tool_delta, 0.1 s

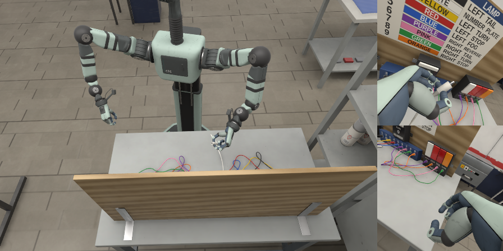R -444 1099 838, 42 91 1, 2 0 -100, 10, tips 14 24 91, 14 55 92, 5 37 62, -8 34 55. L 83 976 598, -94 29 -21, -27 -20 94, 2, tips 16 -29 90, 15 -49 91, 5 -38 52, -8 -36 47. Base. Camera 1247, -2 81 59, 100 3 0

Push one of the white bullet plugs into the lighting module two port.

R499500500500500500501t500500500i500500500m500500500r500500499 L542507481464511504498t502483490i504516490m500500500r500501501 B500500500
